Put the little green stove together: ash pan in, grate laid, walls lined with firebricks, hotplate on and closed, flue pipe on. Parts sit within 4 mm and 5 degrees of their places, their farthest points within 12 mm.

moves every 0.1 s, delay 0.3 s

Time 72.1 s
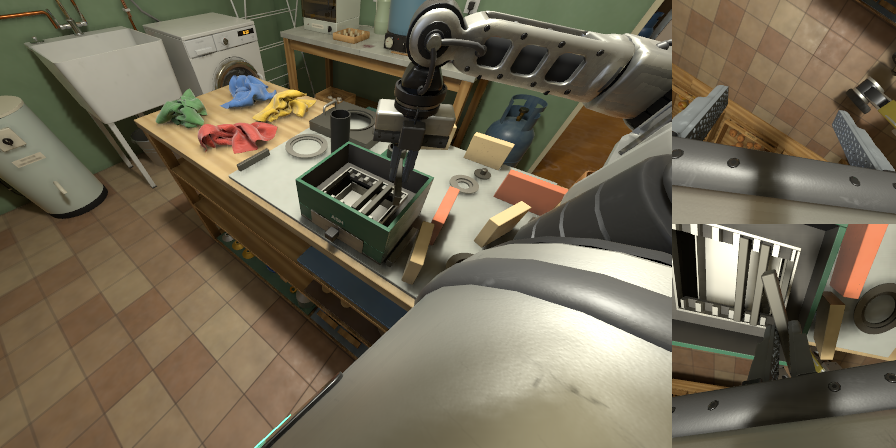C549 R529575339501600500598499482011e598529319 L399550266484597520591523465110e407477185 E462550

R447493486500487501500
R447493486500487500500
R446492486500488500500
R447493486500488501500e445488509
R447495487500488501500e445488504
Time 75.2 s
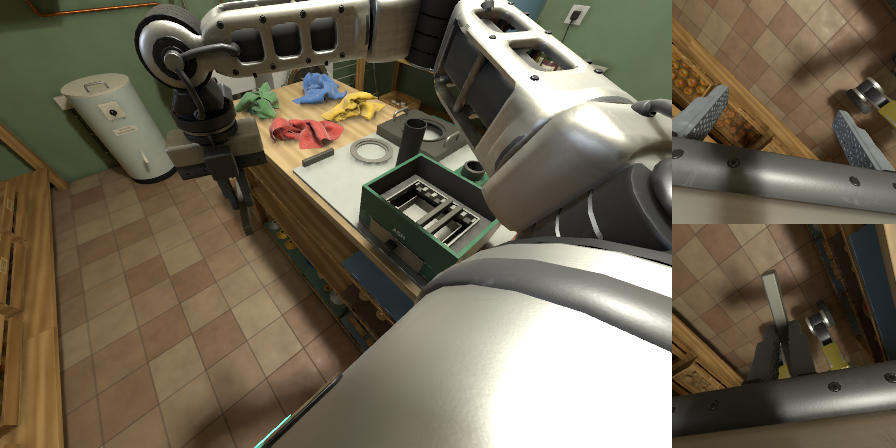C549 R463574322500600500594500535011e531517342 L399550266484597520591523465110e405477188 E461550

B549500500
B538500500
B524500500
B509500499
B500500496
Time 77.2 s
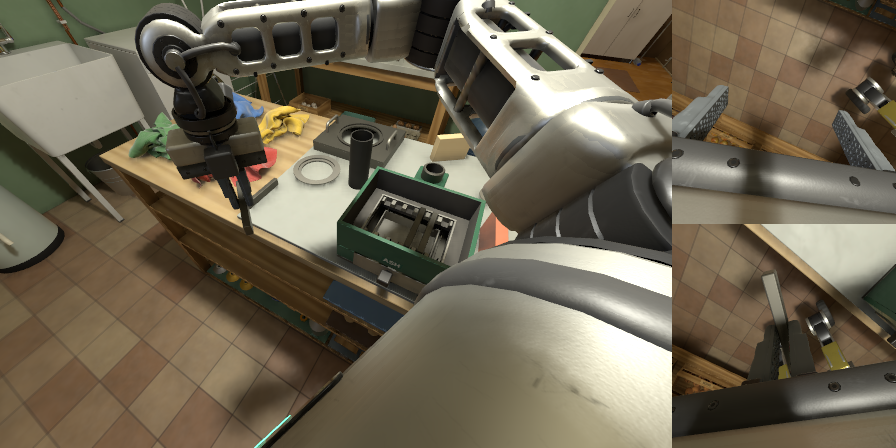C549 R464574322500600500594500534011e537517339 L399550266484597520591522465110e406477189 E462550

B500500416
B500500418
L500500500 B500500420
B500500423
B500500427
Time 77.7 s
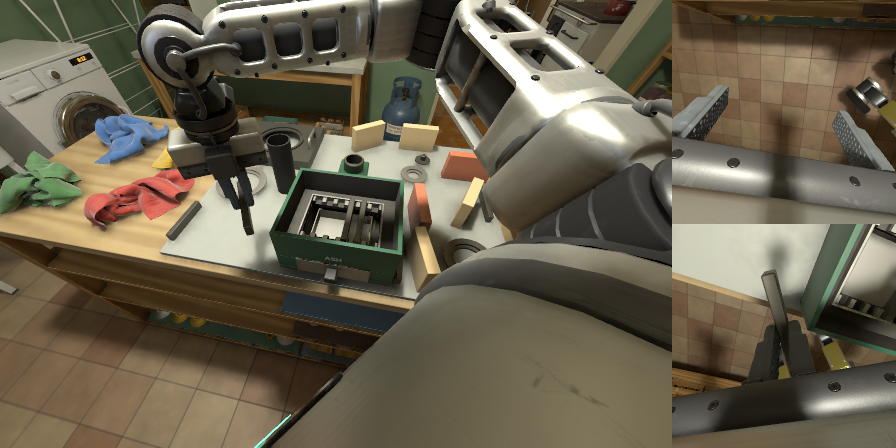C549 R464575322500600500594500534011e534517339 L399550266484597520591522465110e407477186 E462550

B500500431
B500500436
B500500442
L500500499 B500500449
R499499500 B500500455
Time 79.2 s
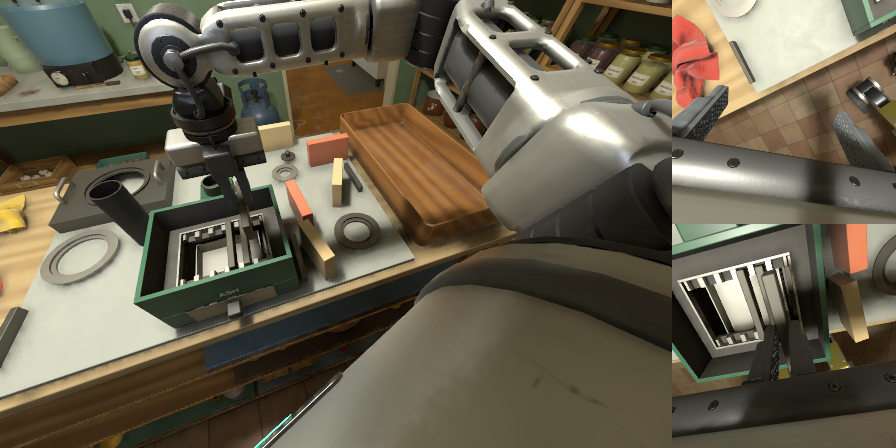C549 R463574322500600500594500534011e533517339 L399550266484597520591522465110e407477186 E462550

R503512502500501500500
R503522502
R501529501
R500527500
R500520500
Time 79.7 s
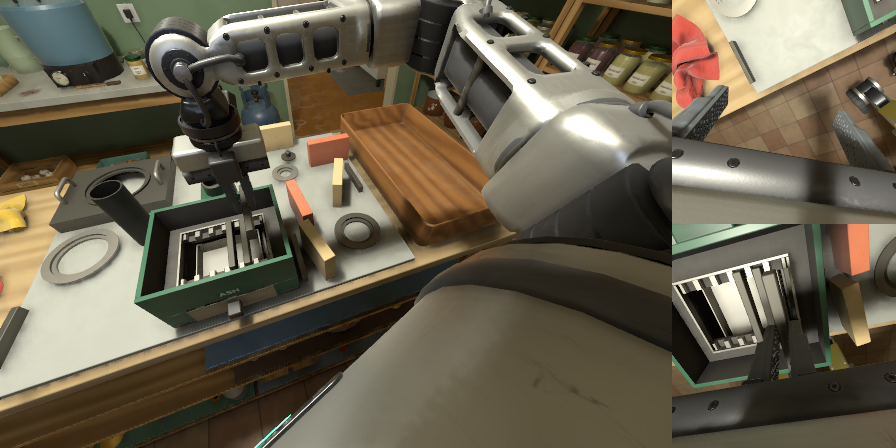C549 R464577323500600500594500534011e534518340 L399550266484597520591522465110e407477186 E462550

R500510499
R500503500
hold
hold
R500506500
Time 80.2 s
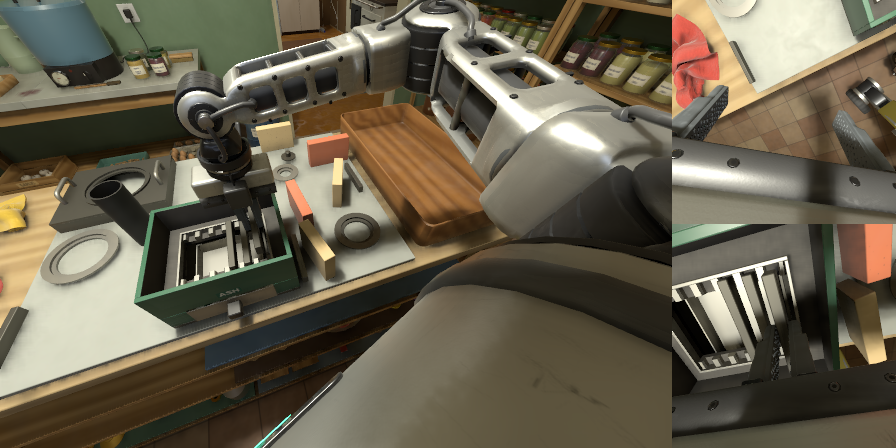C549 R464589323500600500594500534011e534524340 L399550266484597520591522465110e407477186 E462550

R500513499500501500500
R500517499
R500516500
R500512500
R500509500
hold
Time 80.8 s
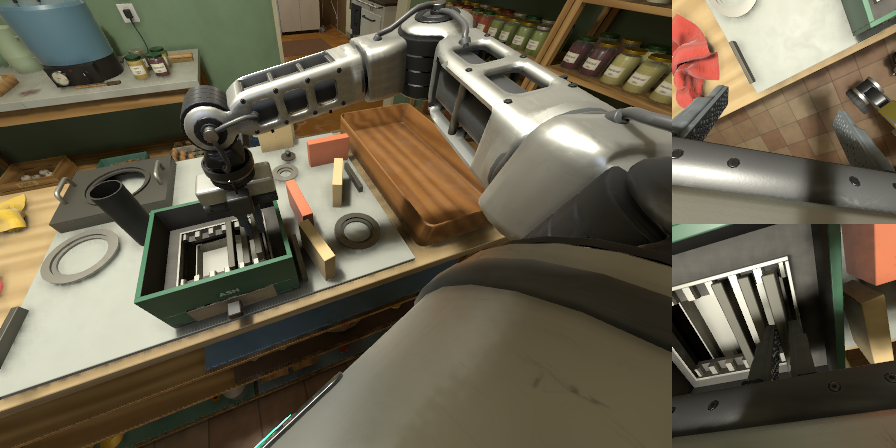C549 R464594323500600500594500533011e533526340 L399550266484597520591522465110e407477186 E462550

R500501500
hold
hold
R500501500500500500510
R500501500500500500508
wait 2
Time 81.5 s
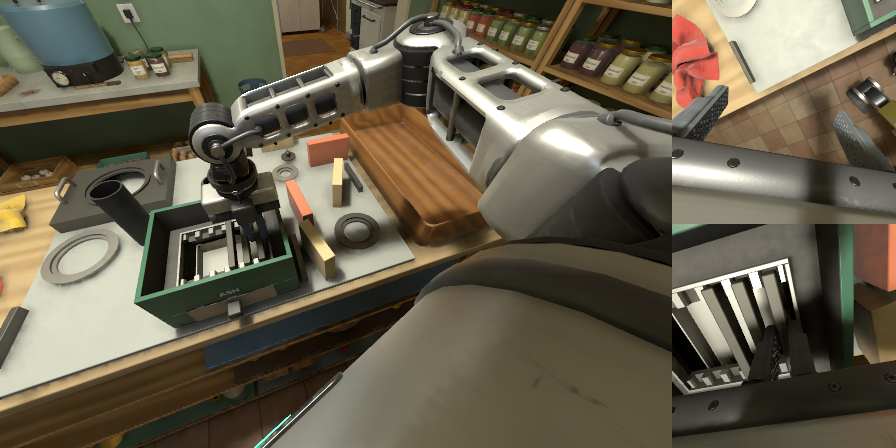C549 R464598323500600500594500533011e533528341 L399550266484597520591523465110e407477186 E462550

R500494500
R501484500
R504472504
R509464511e516481501
R518466521500500500512e525482501
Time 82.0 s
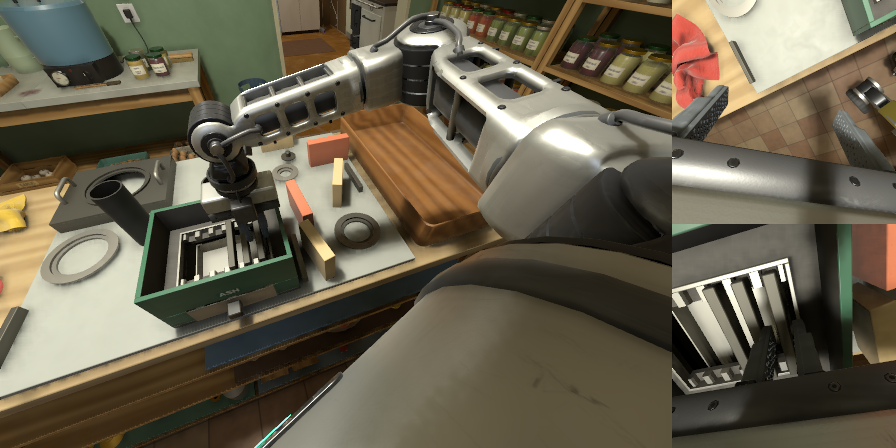C549 R464596323500600500594500533019e533528340 L399550266484597520591522465110e407477186 E462550

R527476531e534490501
R533488538e537497500
R536497542
R537503542
R537506542500501500500
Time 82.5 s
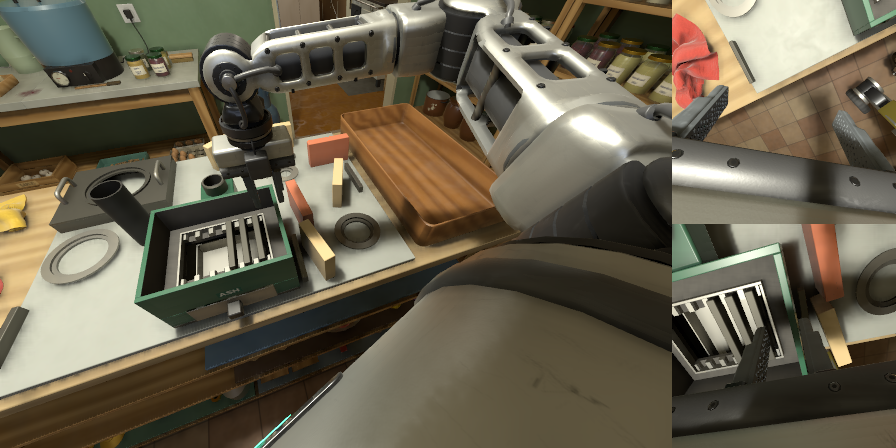C549 R473581333500600500594500533031e543521341 L399550266484597520591522465110e407477186 E462550

R536507542
R536507542
R536507542
R537507542
R536509542e515503495
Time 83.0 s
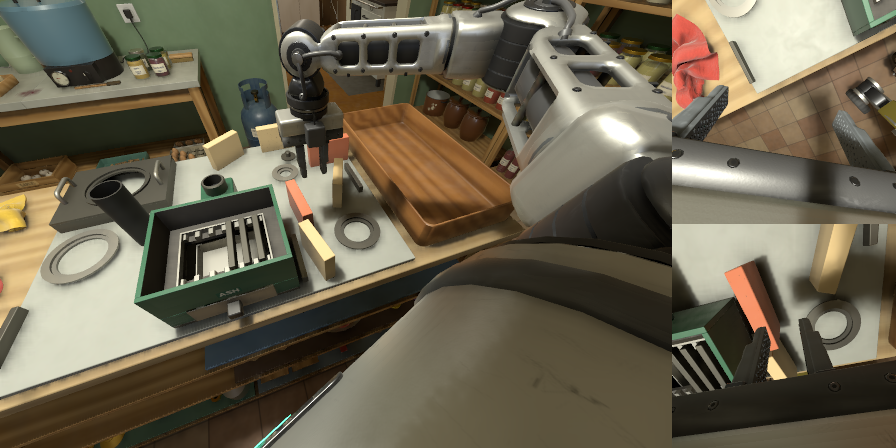C549 R491583354499600500595501532031e562524339 L399550266484597520591522465110e407477186 E462550

R535514541501501500500e509502497
R531522537
R527530531
R519533522
R509529512
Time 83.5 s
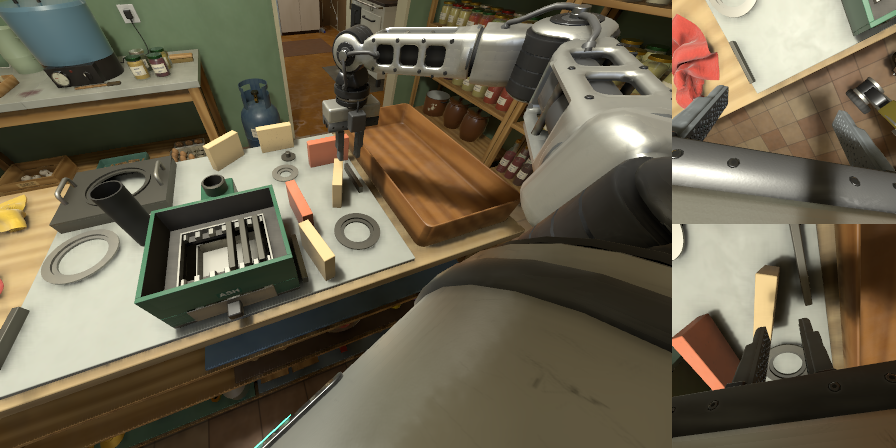C549 R512589378499600500595501531031e571526337 L399550266484597520591522465110e407477186 E462550

R502519504
R501508501
hold
R500500500
hold
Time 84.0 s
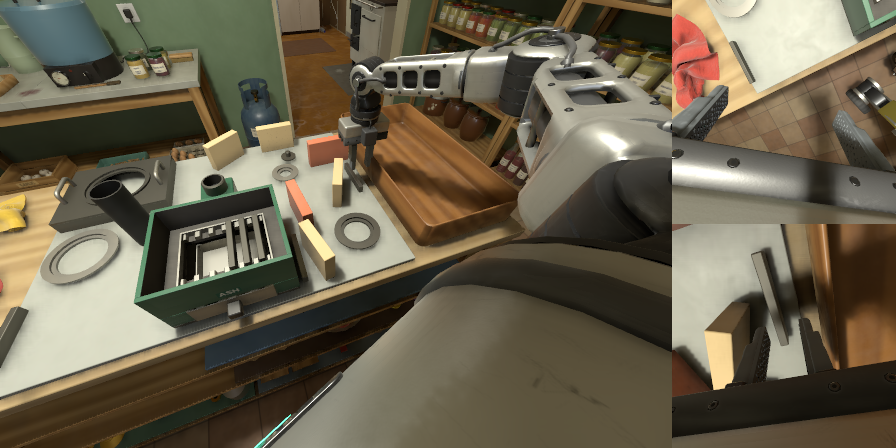C549 R519602386499600500595501531031e570531337 L399550266484597520591522465110e407477186 E462550

hold
hold
R499500499
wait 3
R496498503500499499493
R493496506
R491498508500499500500
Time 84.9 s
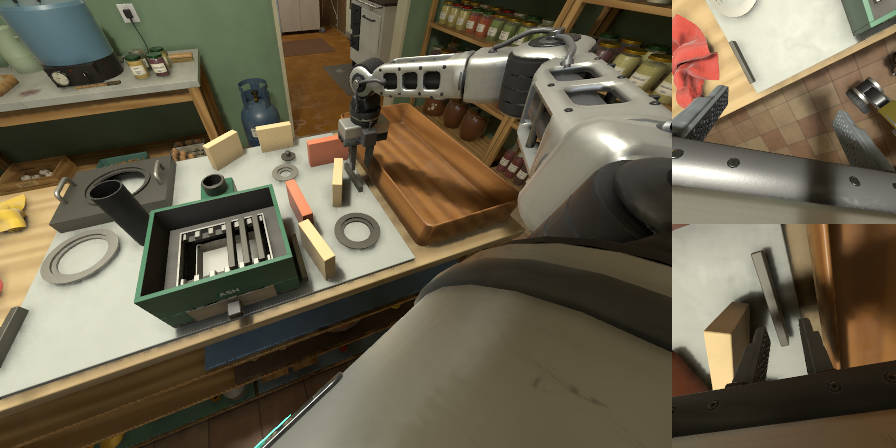C549 R519603386499600500595500531031e570531337 L399550266484597520591522465110e407477186 E462550

R493501507500498500500
R495502504
hold
hold
hold
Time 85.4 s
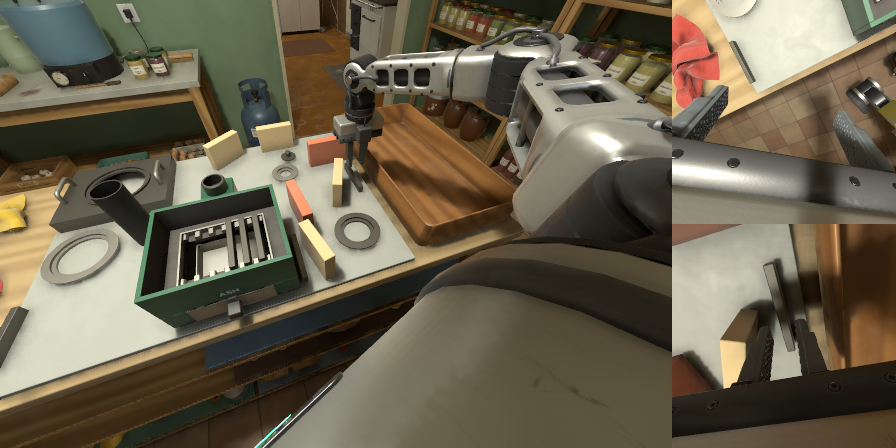C549 R516602389500600500594500533024e565532339 L399550266484597520591523465110e407477186 E462550

hold
hold
R501500501
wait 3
R500506500
R500513500
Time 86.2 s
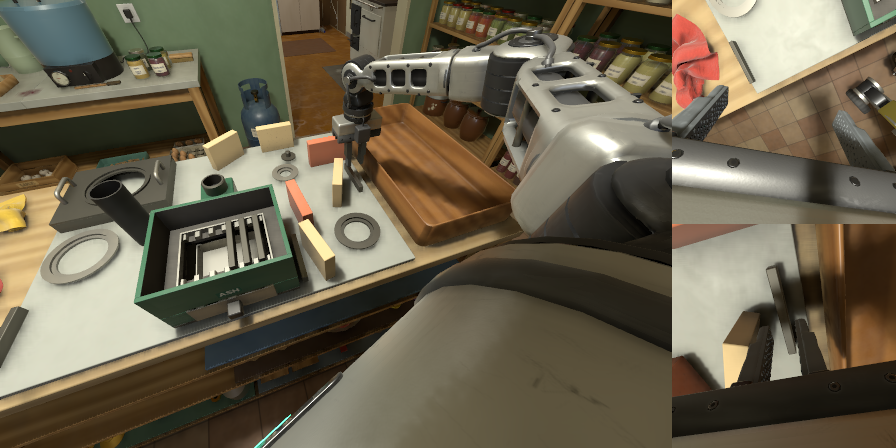C549 R515602389500600500594500534024e565532339 L399550266484597520591522465110e407477186 E462550

R500517500
R500518500
R500517499
R500515499
R500508500
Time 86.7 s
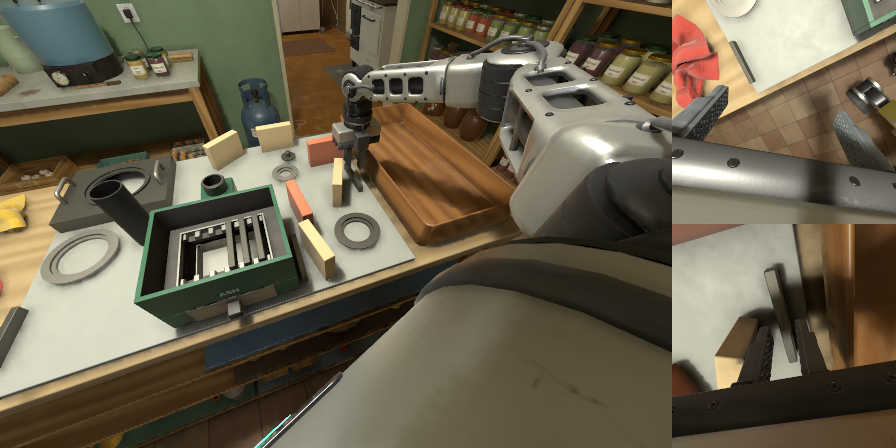C549 R516608389500600500594500534024e564533339 L399550266484597520591522465110e407477186 E462550

hold
R500500500
R500500500499500500475
hold
hold
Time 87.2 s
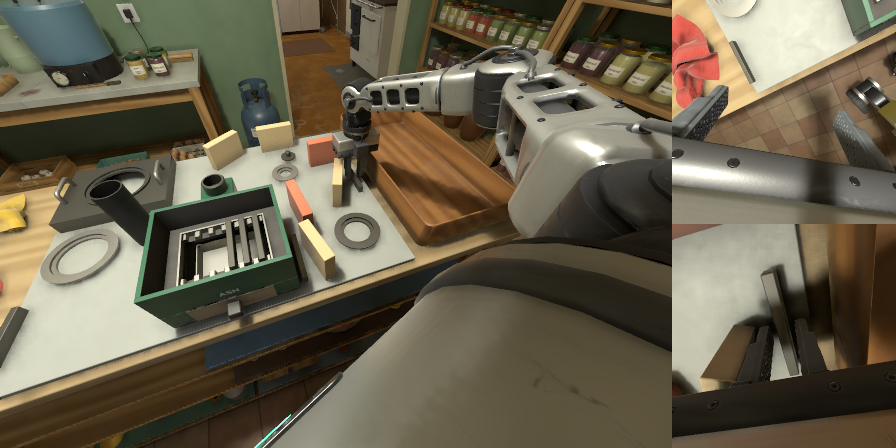C549 R515613389500600500594500534024e563536339 L399550266484597520591522465110e407477186 E462550

hold
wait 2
R500490500
R500478500
R498463499
R496454496
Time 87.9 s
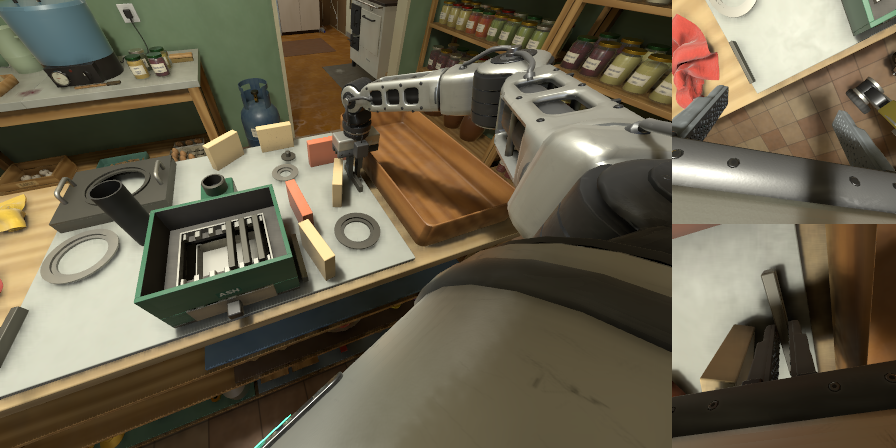C549 R516613389500600499594500534011e563536339 L399550266484597520591522465110e407477186 E462550

R491450492e506478497
R486451487
R479457480
R472465474
R467476468
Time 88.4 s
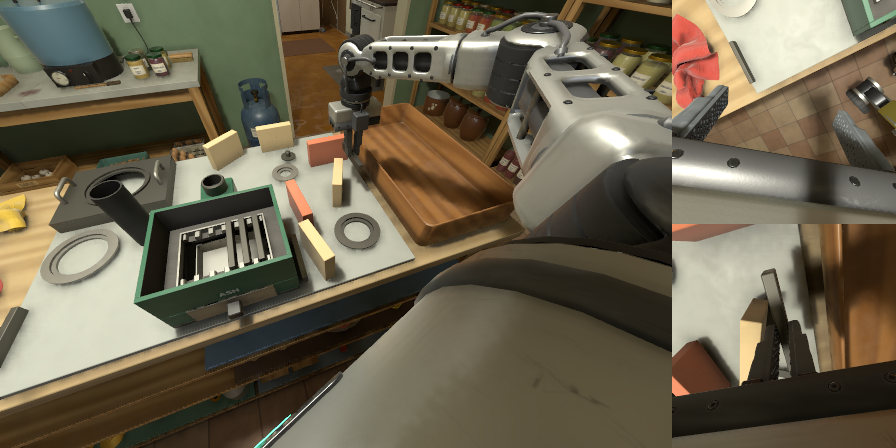C549 R513591387500600500594500534011e566528338 L399550266484597520591522465110e407477186 E462550

R463486465
R461494464
R461498464
R461499463
R461499463e473495503
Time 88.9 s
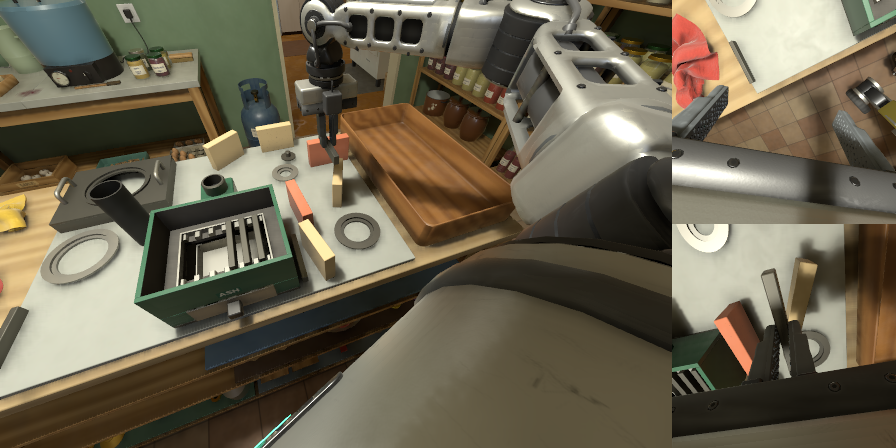C549 R496577371500600500594500534011e562522339 L399550266484597520591522465110e407477186 E462550

R461499463e470494502
R461498463e469493500
R461499463
R461498464
R461498464500501501500
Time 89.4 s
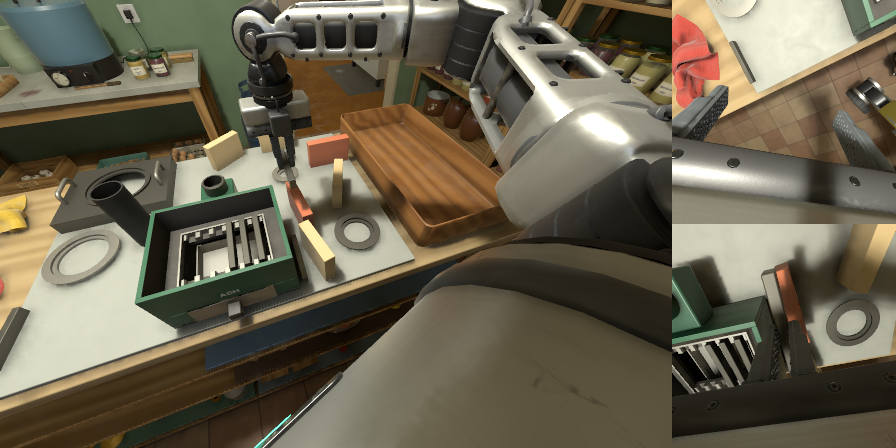C549 R475578351501600500594500534011e548521341 L399551266484597520591523465110e407477186 E462550

R461499463
R461499463
R461500463
R462503464
R463508466e460501482
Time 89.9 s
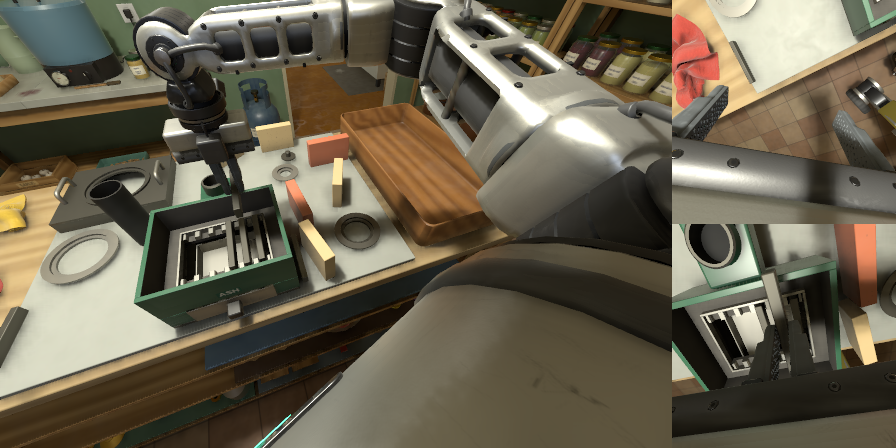C549 R454577331500600500594500533011e528519339 L399550266484597520591523465110e407477186 E462550

R469516471
R477522478
R488524488
R496520496
R500512500
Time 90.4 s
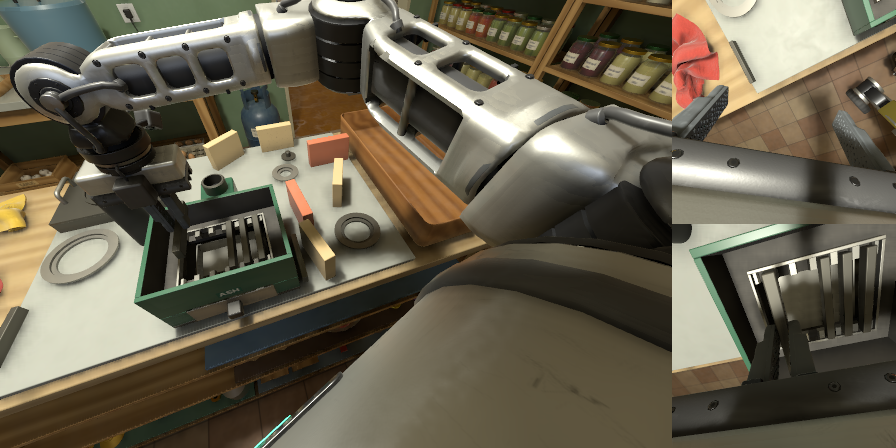C549 R437580315500600500594500533011e507520331 L399550266484597520591522465110e407477186 E462550

hold
hold
hold
R500506500
R500513500500499499500
R500516500
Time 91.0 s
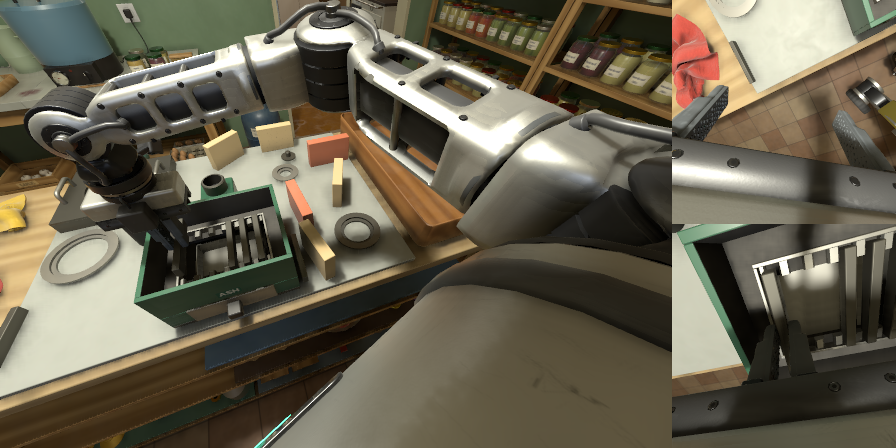C549 R434589312500600500594500533011e503524329 L399550266484597520591522465110e407477186 E462550

R500515500500500500500
R501513500
R500509500
R500504500
R500501499
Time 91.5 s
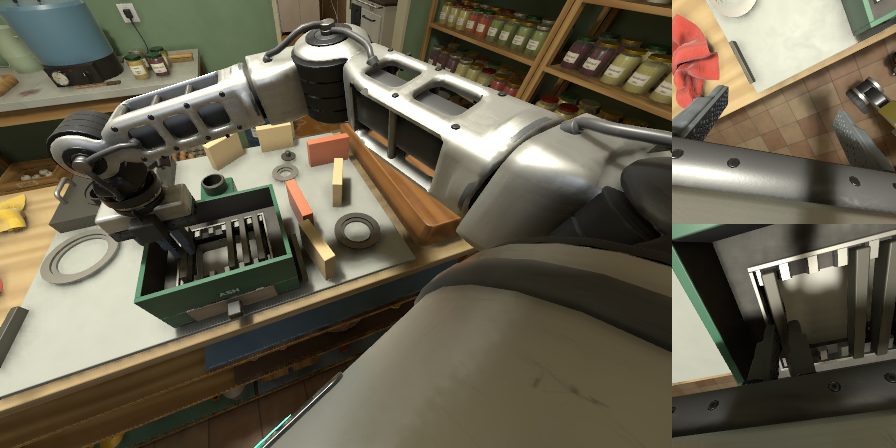C549 R434596312501600500594500534011e502528328 L399550266484597520591522465110e407477186 E462550

hold
hold
R500501500500500500510
R500501500500500500508
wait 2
R500495500
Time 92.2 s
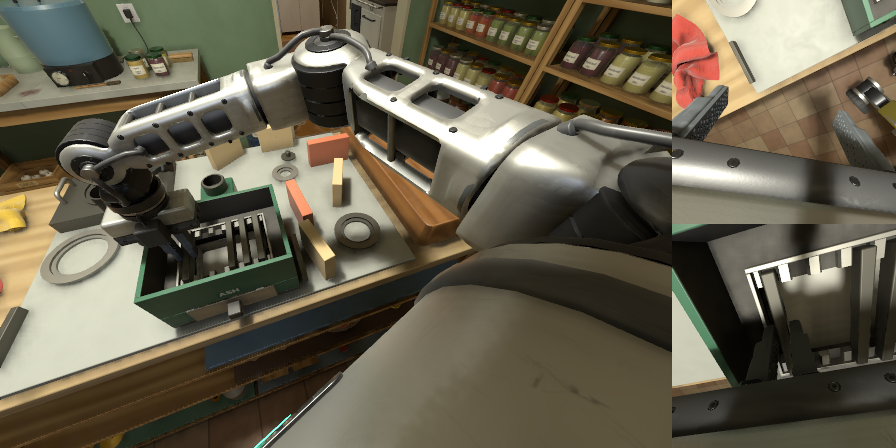C549 R434598312500600499594500533022e502529328 L399550266484597520591522465110e407477186 E462550

R500487500
R506481501500499500500
R517479503500498500500
R529479505500497500526
R541482506500496500500
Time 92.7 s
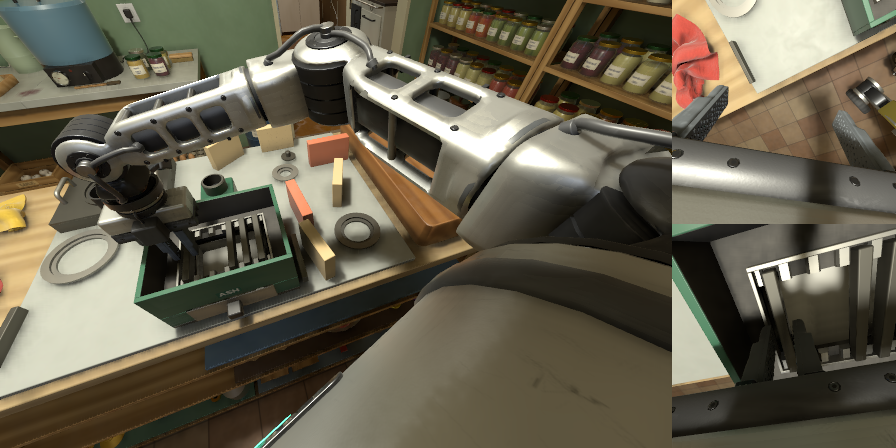C549 R434596312500600500594500533019e503528328 L399550266484597520591522465110e407477186 E462550

R548486507500495500500
R550489508500495500500
R550491508500495500500e547491512
R551492508500495499500
R552494508499494499500
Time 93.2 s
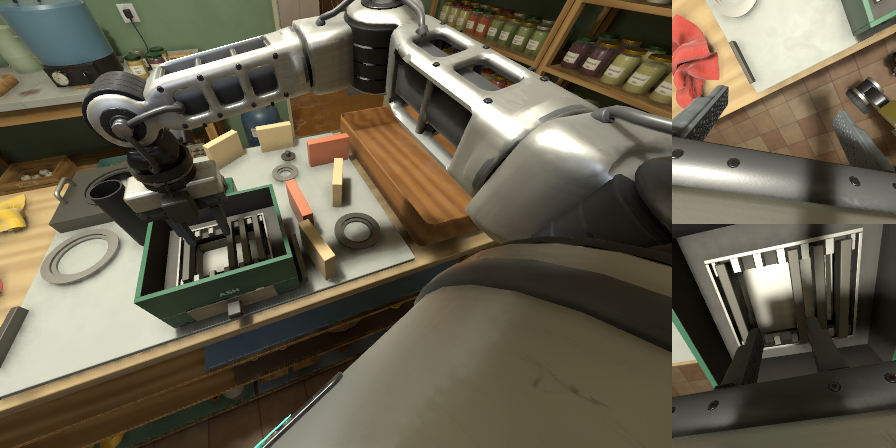C549 R448586314500600500592500538045e519521336 L399550266484597520591522465110e407477186 E462550

R552497508499494499500
R549502507500495499500
R544509507500496500500
R534514505500497500500
R520518503500498499500
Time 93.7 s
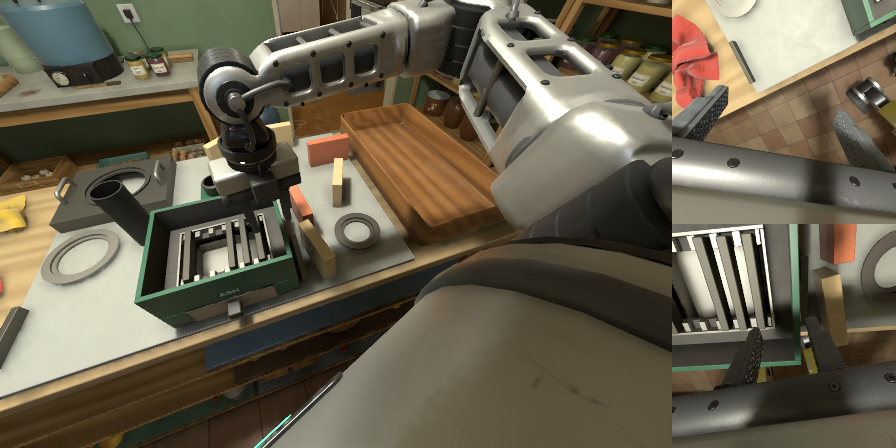C549 R475582318499600500588501547045e546520341 L399550266484597520591522465110e407477186 E462550

R508515501
hold
hold
hold
R500508501500499500500
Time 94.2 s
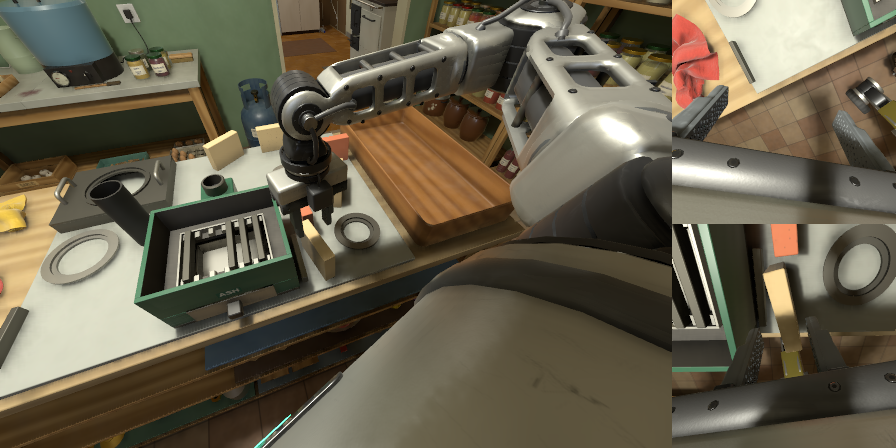C549 R493589321500600500585500553045e562524339 L399550266484597520591522465110e407477186 E462550

R500517501
R500522500e497506501
R500523500e495505501
R500520500
R500515500
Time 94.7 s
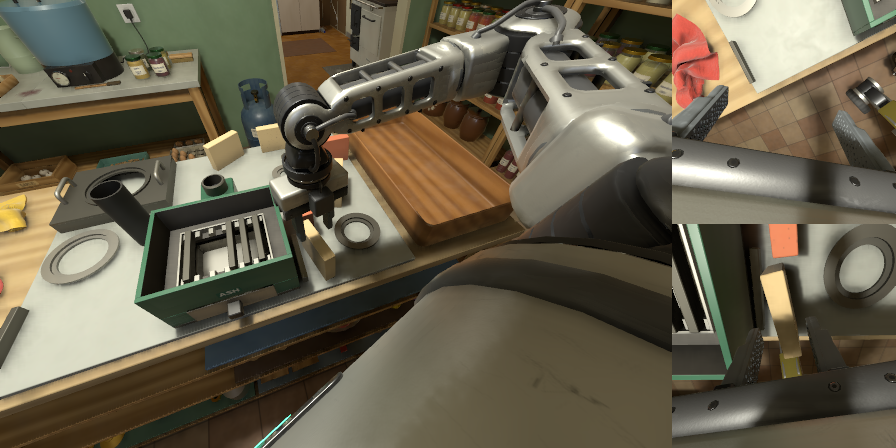C549 R493593321500600500585500553045e562526339 L399550266484597520591522465110e407477186 E462550

R501508500
R500502500
hold
R500500500500500500460
R500500500500500500460
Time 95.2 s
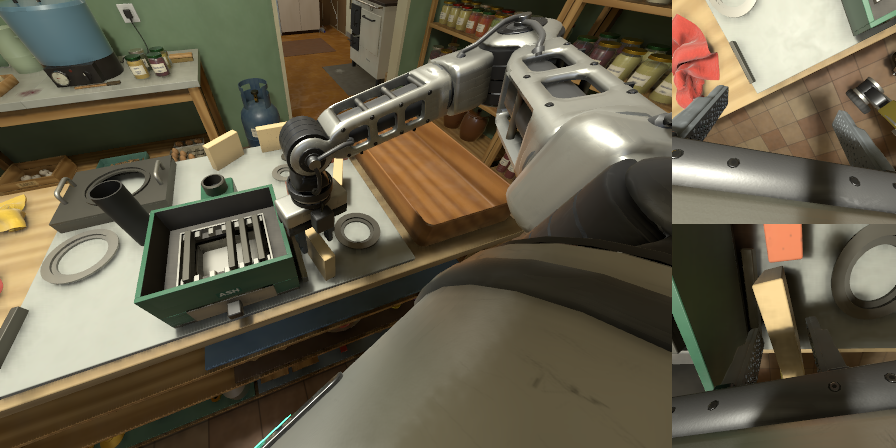C549 R493601321500600500585500553045e560528340 L399550266484597520591523465110e407477186 E462550

R500500500500500500462
hold
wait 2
R500490500
R500479500
R499468500
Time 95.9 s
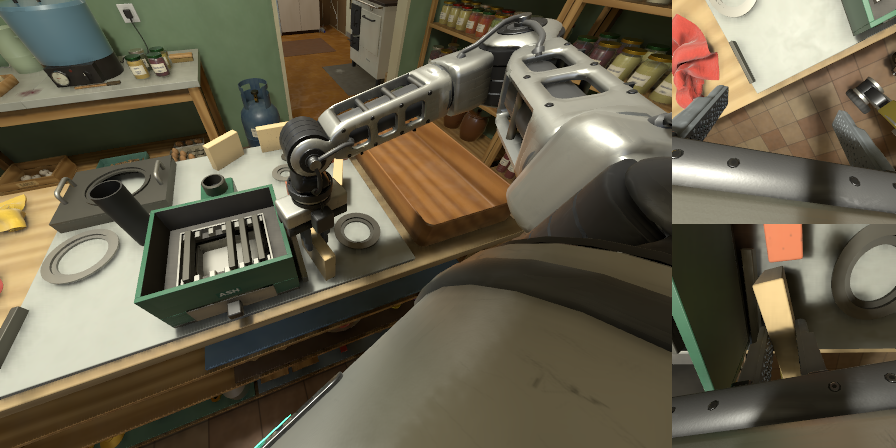C549 R493601321500600500585500553023e560528340 L399550266484597520591522465110e407477186 E462550

R500461500
R502459504
R504462508501502500500
R508467516501504500500
R511472523500506500500
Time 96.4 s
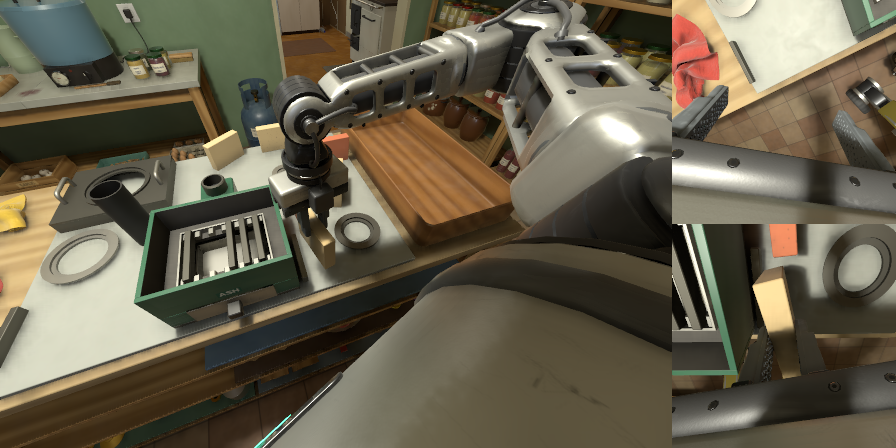C549 R493590321500600500585500553024e562524339 L399550266484597520591522465110e407477186 E462550

R513479529500507500500
R515485533500508500500e518497493
R516490534500508500500e518498493
R516493535500508500500
R516496535501508500500
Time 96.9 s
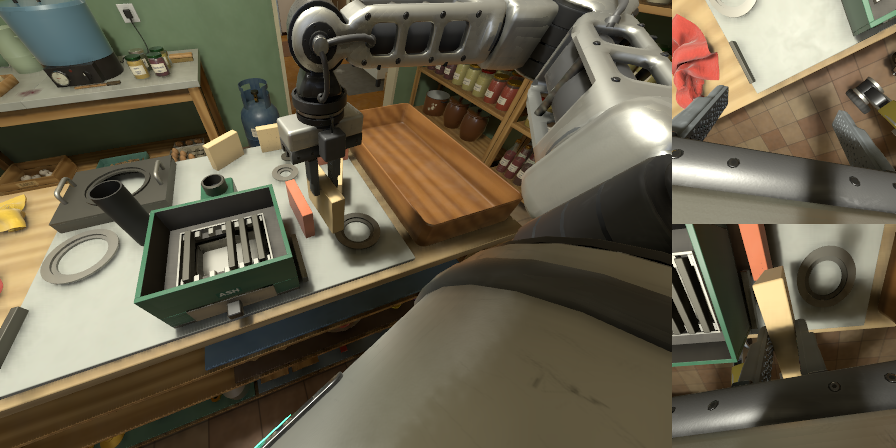C549 R498573332500600500589500545024e569520336 L399550266484597520591522465110e407477186 E462550

R516498535501509500500
R517499535500509500500
R516501535500508500500
R516506534500508500500
R515512532501508500500
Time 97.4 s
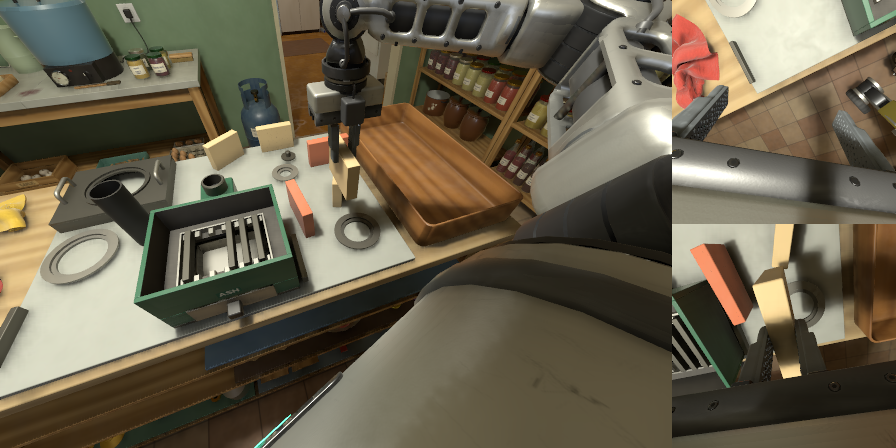C549 R506570349500600500595500532024e577520333 L399550266484597520591522465110e407477186 E462550

R513520528501507500500
R511526524500506500500
R508531519500504500500
R506533514500503500500e497506502
R504535508500502500500e497507502
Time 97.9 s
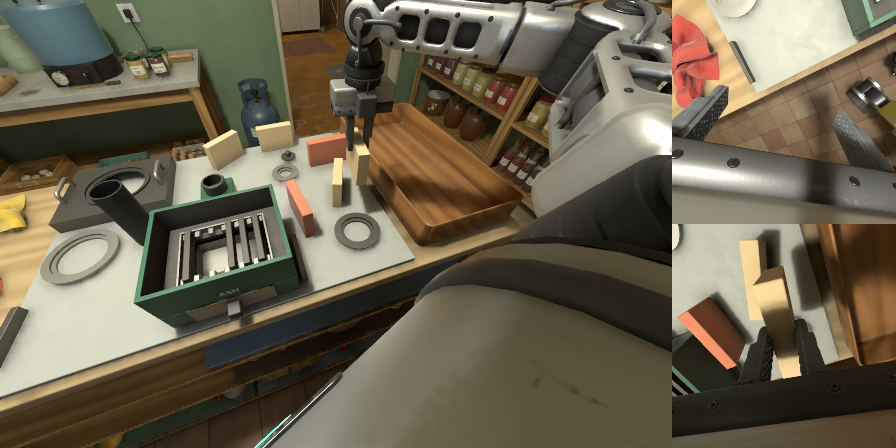C549 R515578368500600500599500517024e579523333 L399550266484597520591522465110e407477186 E462550

R502535505e496506502
R501530502
R500520501
R500511500
R500504500
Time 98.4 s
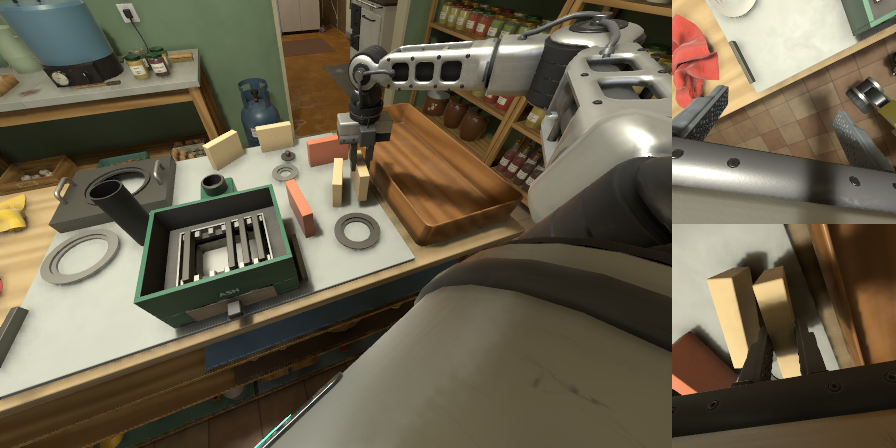C549 R518595374500600500599500512024e577527334 L399550266484597520591522465110e407477186 E462550

hold
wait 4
R499498499
hold
hold
hold
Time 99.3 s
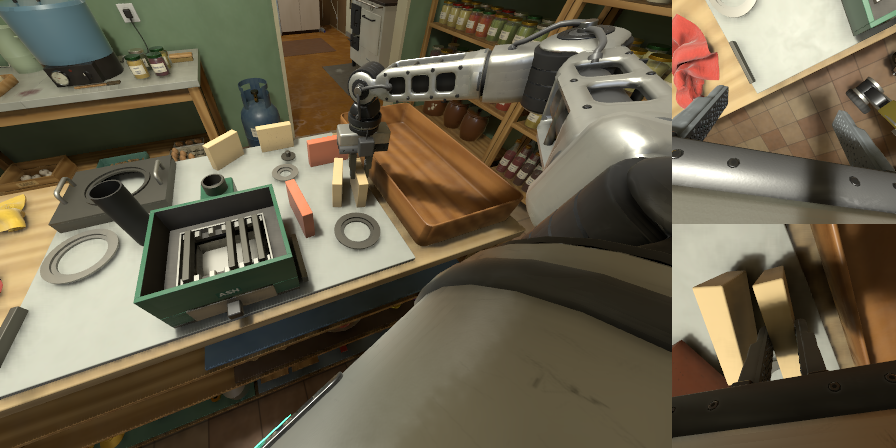C549 R518601374500600500599500513024e576529335 L399550266484597520591522465110e407477186 E462550

R500500500500501500514
hold
hold
hold
R501496499
R501487499
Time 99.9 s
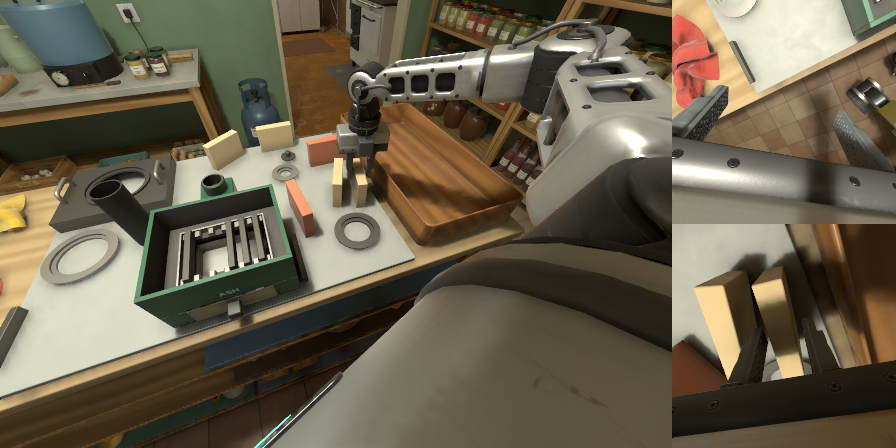C549 R517601374500600500599500512037e576529335 L399550266484597520591522465110e407477186 E462550

R499479499501499500500
R496476497
R488478491503497501508
R478481482505494502500
R469485475507492503500
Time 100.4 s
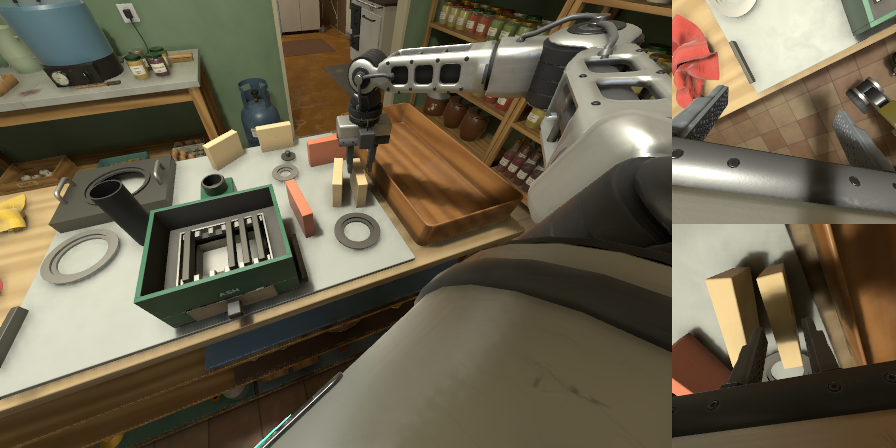C549 R517595373500600501599500513038e577528334 L399550266484597520591522465110e407477186 E462550

R464489471508491503500
R462493469509490503500
R461495469509489502500e482492507
R462498471509490502500
R464500473509491502500
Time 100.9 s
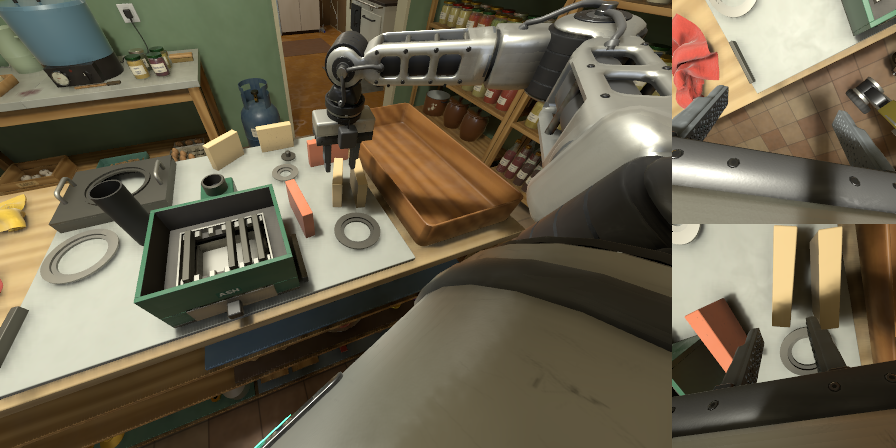C549 R503586362495599512597502525046e576525335 L399550266484597520591522465110e407477186 E462550

R470505478507492502500
R479509487505495501500
R489509495
R496505499500499500500
hold
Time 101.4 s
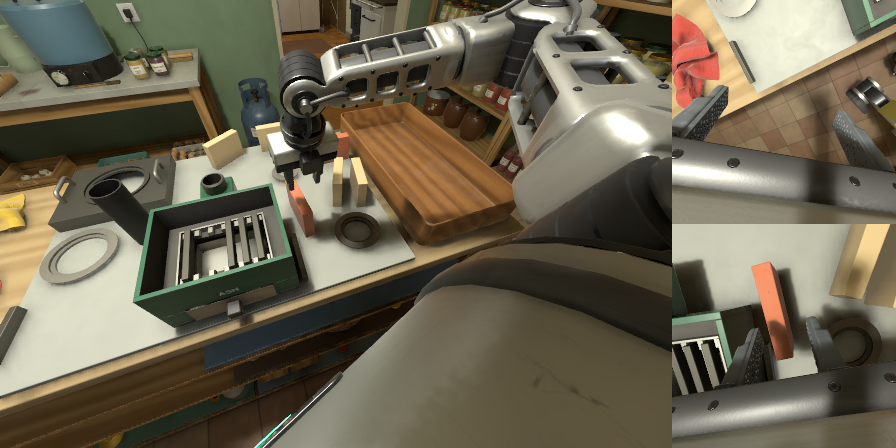C549 R485586348488596526591500541046e563522339 L399549266484597520591522465110e407477186 E462550

hold
hold
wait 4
R499508504
R498516506500501501500
R497521507
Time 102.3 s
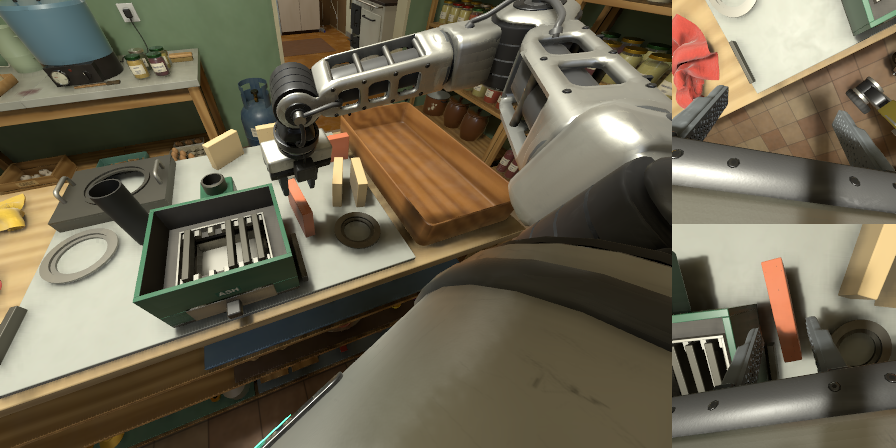C549 R483588348488596527591500542046e560523340 L399549266484597520591522465110e407477186 E462550

R497522507
R497519505
R498514504
R499508502
hold
